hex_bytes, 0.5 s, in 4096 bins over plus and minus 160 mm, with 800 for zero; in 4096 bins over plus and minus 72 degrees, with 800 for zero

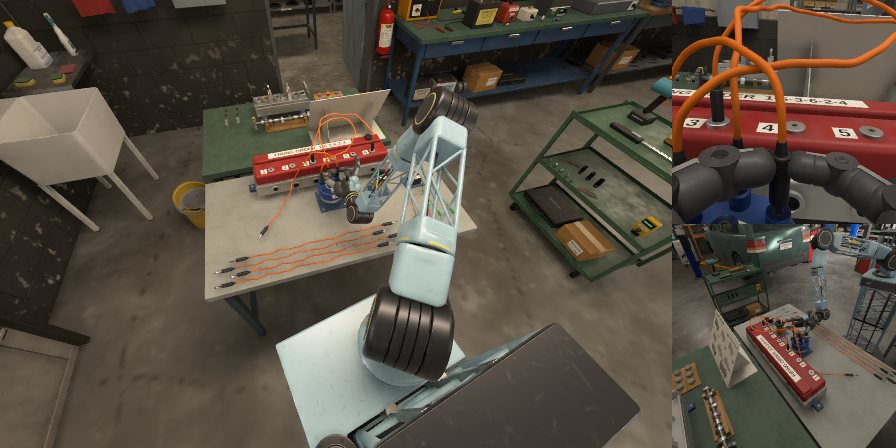R 7 806 892, -31 4 95, 95 -1 31, 7, tips 0 -18 157, 30 94 176, 0 12 160, -30 95 176. Base. Camera 975, 0 81 59, 100 0 0

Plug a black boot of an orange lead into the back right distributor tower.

7637FB805800800800FFF800800800800800800800800800800800800800800800
